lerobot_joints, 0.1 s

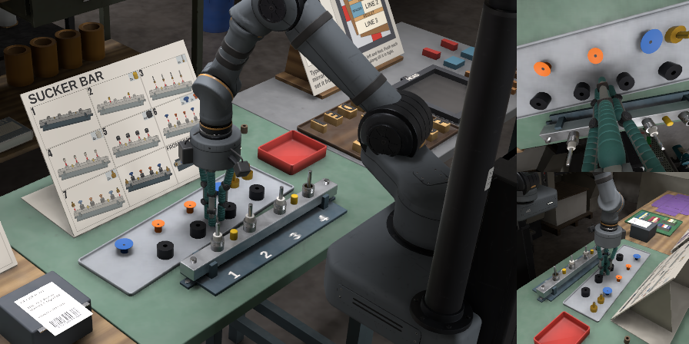R joints 26 -41 45 112 -7 28 -25, 541 18 26, 0 0 -100, 54 -84 0, 15. Torso joints 823. Camera -469 1064 1046, 55 -64 -53, -74 -67 5
{"j1.pos": 26.3, "j2.pos": -40.9, "j3.pos": 44.6, "j4.pos": 111.6, "j5.pos": -7.2, "j6.pos": 27.9, "j7.pos": -25.3, "grip.pos": 12, "t1.pos": 822.6}

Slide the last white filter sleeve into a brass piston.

{"j1.pos": 26.3, "j2.pos": -40.5, "j3.pos": 41.5, "j4.pos": 112.0, "j5.pos": -8.0, "j6.pos": 31.0, "j7.pos": -26.4, "grip.pos": 7, "t1.pos": 822.6}
